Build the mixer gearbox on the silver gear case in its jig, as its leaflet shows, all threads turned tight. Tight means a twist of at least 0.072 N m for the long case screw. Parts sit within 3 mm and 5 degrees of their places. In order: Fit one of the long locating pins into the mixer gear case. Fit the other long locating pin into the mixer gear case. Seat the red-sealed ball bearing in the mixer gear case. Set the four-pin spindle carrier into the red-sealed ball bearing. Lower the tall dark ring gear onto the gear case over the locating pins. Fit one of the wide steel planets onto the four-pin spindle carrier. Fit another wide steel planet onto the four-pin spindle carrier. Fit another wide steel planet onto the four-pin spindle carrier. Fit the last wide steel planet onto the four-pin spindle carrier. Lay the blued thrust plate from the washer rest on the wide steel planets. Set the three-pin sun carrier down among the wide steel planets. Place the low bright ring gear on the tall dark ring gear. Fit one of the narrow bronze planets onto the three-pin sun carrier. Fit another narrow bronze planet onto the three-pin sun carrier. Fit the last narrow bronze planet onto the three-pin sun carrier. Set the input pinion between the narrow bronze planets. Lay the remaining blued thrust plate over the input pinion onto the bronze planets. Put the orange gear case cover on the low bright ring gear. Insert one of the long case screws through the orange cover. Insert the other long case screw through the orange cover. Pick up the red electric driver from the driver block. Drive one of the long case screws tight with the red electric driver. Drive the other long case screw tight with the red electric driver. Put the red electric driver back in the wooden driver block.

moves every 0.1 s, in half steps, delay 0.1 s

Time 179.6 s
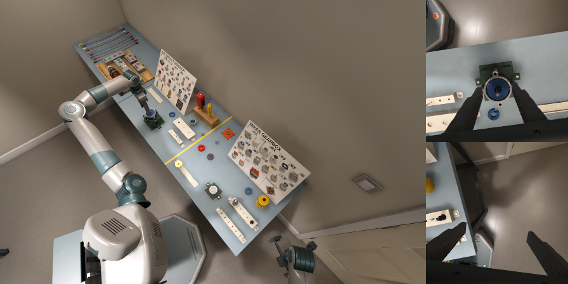C561 R574753243500600500534500406128e549697162 L390753455500600500436500577062e342675385

hold
hold
L498496497
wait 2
L514484492500500500481
L535474490
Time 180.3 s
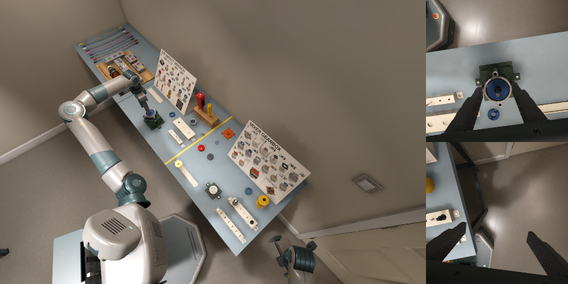C561 R574753243500600500534500406128e549697162 L390753455500600500436500577058e342675385

L569476483
L598488479
L622500474
L632508471
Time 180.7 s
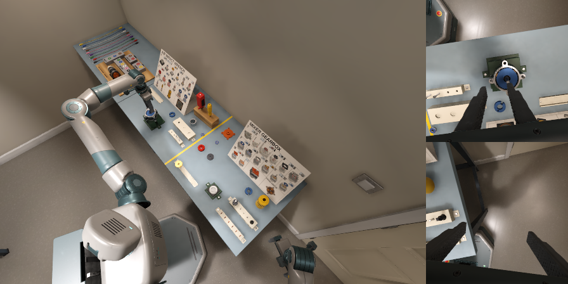C561 R574753243500600500534500406128e549697162 L404750453499600500436500577043e347674389

L637514471
L637516468e565538557
L637518468
L638518470
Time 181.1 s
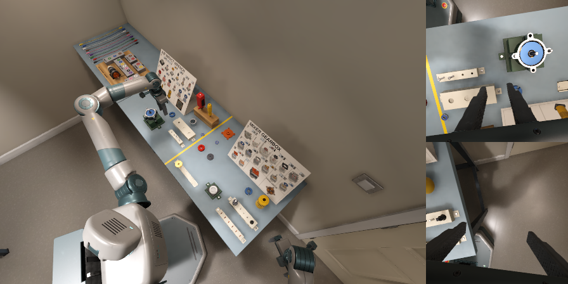C561 R574753243500600500534500406128e549697162 L423752449499600500436499577043e355676396

L638520470
L632522471
L606518476
L574514483e552582539
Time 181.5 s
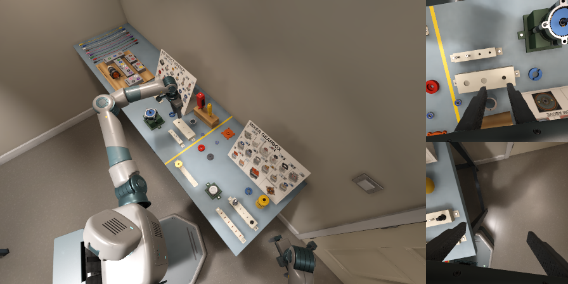C561 R574753243500600500534500406128e549697162 L445756445499600500436499577043e368687406

L551508488e540572528
L539506489e535556522
L536506489e533534515
L535506490e531502509
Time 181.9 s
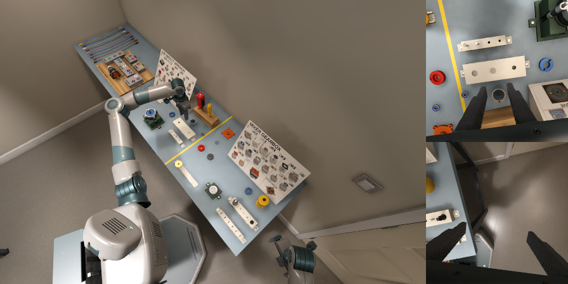C561 R574753243500600500534500406128e548697162 L455758443500600500436500577043e375698412

L537506490e531464502
L549508487e545424497
L564510483e566396492
L578512481e586390490
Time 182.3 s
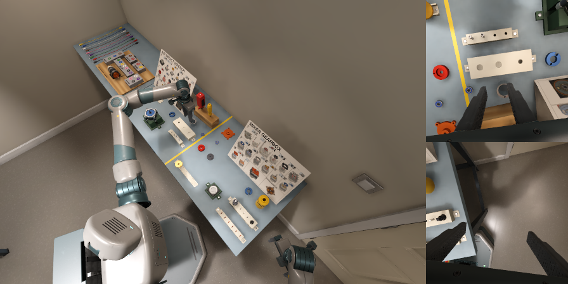C561 R574753243500600500534500406128e548697162 L461759442499600500436500577043e381695413

L595516478e610390485
L613520475e633410486
L629524474
L637528471
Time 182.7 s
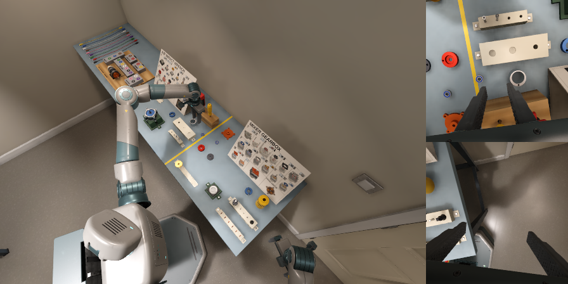C561 R574753243500600500534500406128e549697162 L477762439499600500436499577043e396677411

L638528470
L640528468
L640526468
L638528470
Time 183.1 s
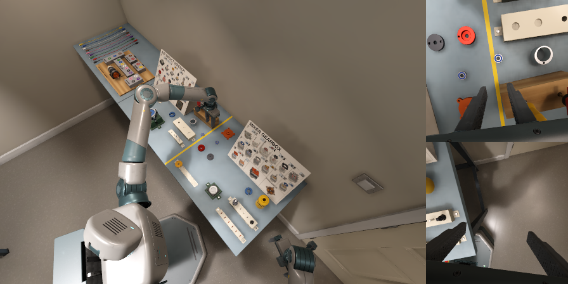C561 R574753243500600500534500406128e549697162 L499767435499600500436499577043e421672408

L631536473
L620550475
L596560480
L568562485
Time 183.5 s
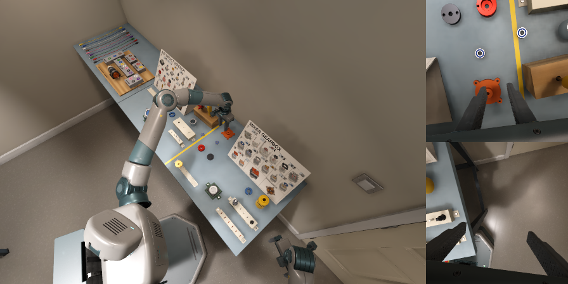C561 R574753243500600500534500406128e548697162 L520774431499600499436500577043e443675404

L540546491
L518526494
hold
hold
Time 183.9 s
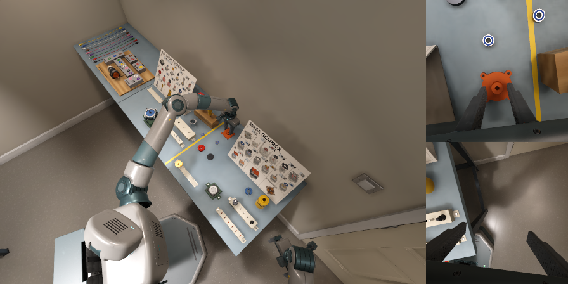C561 R574753243500600500534500406128e548697162 L527782429499600500436500577043e453680402

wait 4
L497496500
hold
hold
L497498500
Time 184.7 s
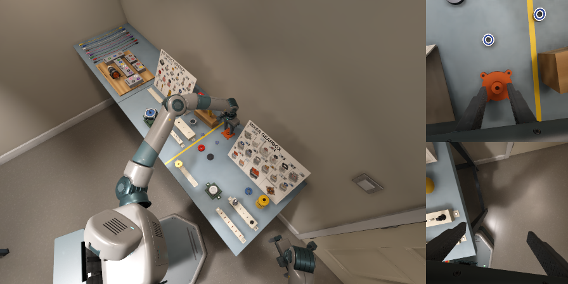C561 R574753243500600500534500406128e548697162 L527782430500600500436500577043e453681402

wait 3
L499502498
L500510500
L500520500e511522502
L500528500e512528503
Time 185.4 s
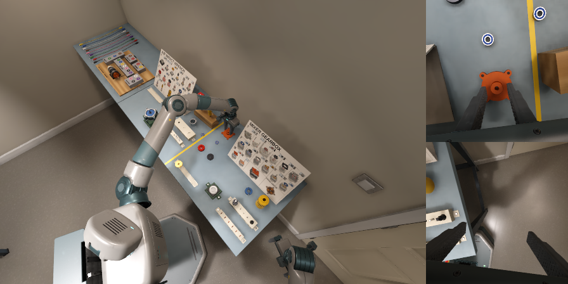C561 R574753243500600500534500406128e548697162 L527784430500600500436500577043e454682402

L499528498
L499520498
L499512498
hold
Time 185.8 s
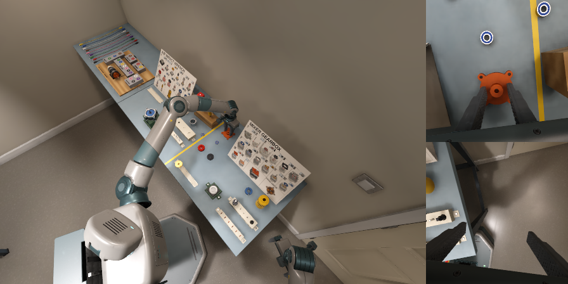C561 R574753243500600500534500406128e548697162 L527788430500600500436500577043e454684403

hold
hold
L499496498502500499460
L499496498502500499460
L498496497500500500460
